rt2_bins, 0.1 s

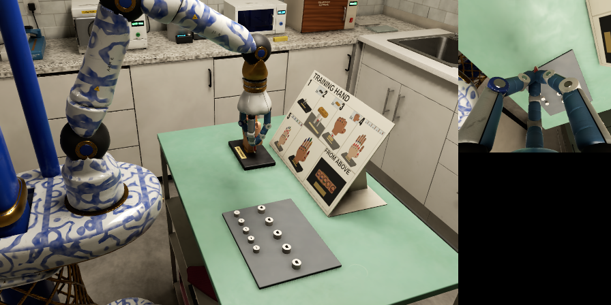R 489 -1 180, 1 -1 -100, 49 -87 1, 0, tips 0 -7 147, 6 4 147, -7 4 146. Base. Camera 133 -892 715, 26 82 -52, 95 -30 1

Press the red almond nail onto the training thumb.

0 135 147 134 129 129 127 255 128 128 128 128 128 128 128 128 128 128 128 128
